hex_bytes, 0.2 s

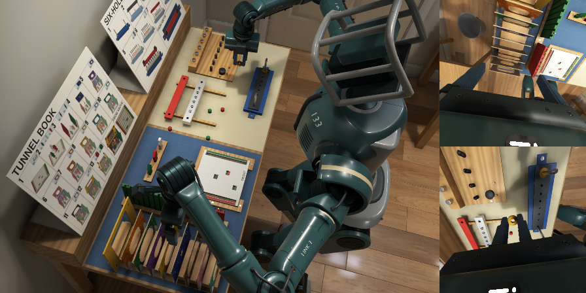R 114 1140 1084, -1 100 -1, 99 1 -13, 19. L -54 984 425, 1 100 0, 26 0 97, 110. Base. Camera 2067, 3 84 54, 100 -4 0

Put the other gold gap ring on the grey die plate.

63595C7CA7F78068A7FEF800800800800800800000800800800
